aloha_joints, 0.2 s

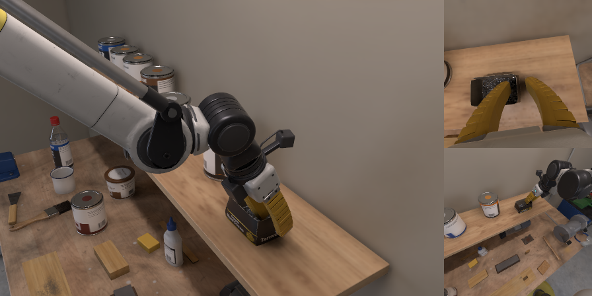R joints 57 39 132 8 65 -18, 440 -565 452, 34 -28 -90, -65 -76 0, 34. Torso joints 508. Camera -170 -613 942, 85 21 -48, 23 -97 0
[0.990, 0.673, 2.313, 0.139, 1.134, -0.318, 0.30, 0.508]

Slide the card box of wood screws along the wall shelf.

[0.989, 0.683, 2.321, 0.138, 1.136, -0.317, 0.30, 0.508]
